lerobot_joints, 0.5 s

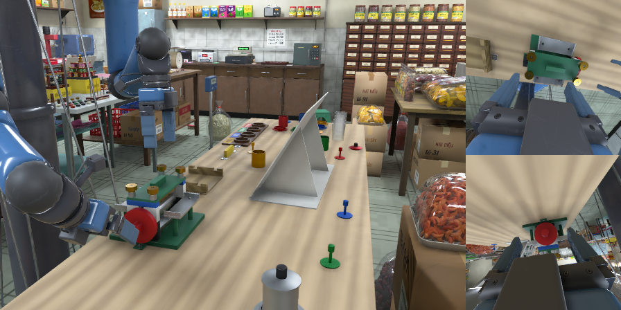R joints 17 5 79 41 -109 62, 398 -169 912, -19 71 -68, -96 -27 0, 94. L joints -30 -13 132 0 -112 46, 320 76 1032, 10 -6 -99, 27 -96 9, 94. Torso joints 830. Base. Camera 972 -647 1273, -51 82 -28, 85 53 1
{"right_j1.pos": 17.2, "right_j2.pos": 4.7, "right_j3.pos": 78.9, "right_j4.pos": 41.0, "right_j5.pos": -108.5, "right_j6.pos": 61.9, "right_grip.pos": 100, "left_j1.pos": -30.0, "left_j2.pos": -12.8, "left_j3.pos": 131.8, "left_j4.pos": 0.3, "left_j5.pos": -112.2, "left_j6.pos": 46.0, "left_grip.pos": 100, "t1.pos": 829.8, "forward.pos": 0.0, "left.pos": 0.0, "turn_left.pos": 0.0}

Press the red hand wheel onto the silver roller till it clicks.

{"done": true}
